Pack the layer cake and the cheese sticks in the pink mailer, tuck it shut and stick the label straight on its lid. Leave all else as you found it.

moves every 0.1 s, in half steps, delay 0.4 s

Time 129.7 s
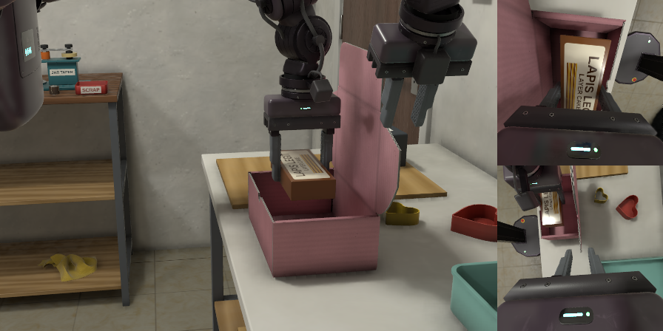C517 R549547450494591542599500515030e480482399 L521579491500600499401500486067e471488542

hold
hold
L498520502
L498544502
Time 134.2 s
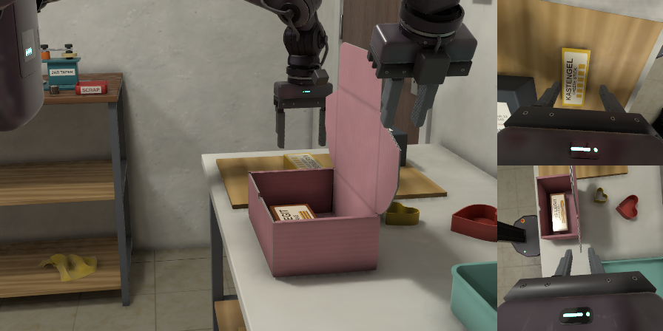C517 R549547450494591542599500515030e480482399 L529588569499600500402499480077e458491579

hold
hold
hold
hold
L497498497
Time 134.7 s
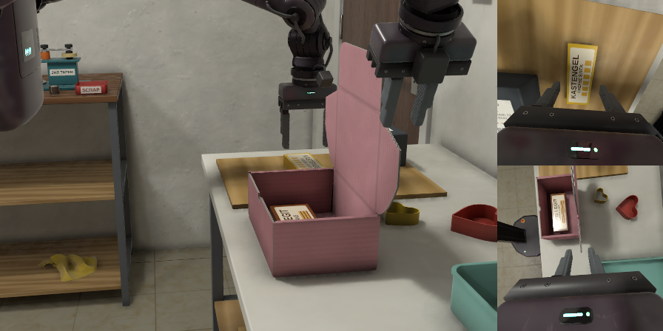C517 R549547450494591542599500515030e480482399 L530589571500600500402500480077e459493577

hold
L496498499
hold
L496502499500500500517
L496518499
L498534500500498498500
L498546500
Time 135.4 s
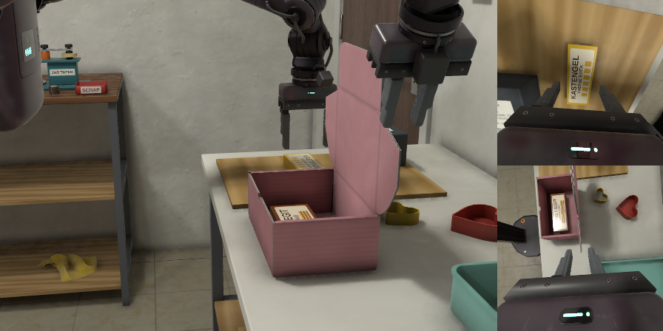C517 R549547450494591542599500515030e480482399 L530589571500600500402500480077e459493577

L498548500
L496540499
L497526497
L496512499
